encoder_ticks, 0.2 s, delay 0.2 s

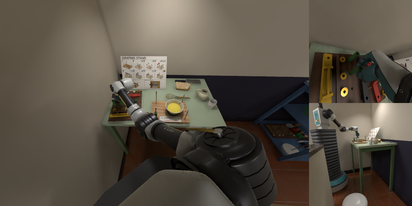R joints 44 -4 58 10 -67 -22, 659 -155 945, -1 0 -100, 92 39 -1, 10, tips 16 35 124, 24 62 126, 6 60 125, -10 40 61, -21 39 55. Torso joints 449. Base. Head -36 49. Camera 56 -49 1548, 53 -38 -75, -59 -81 0
2546,2003,2708,2161,1282,1799,10,16,35,124,24,62,126,6,60,125,-10,40,61,-21,39,55,449,0,0,2048,1640,2603

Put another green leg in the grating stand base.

2545,2002,2720,2160,1271,1801,0,16,49,119,23,54,123,5,53,122,-10,41,57,-21,40,52,449,0,0,2048,1640,2603
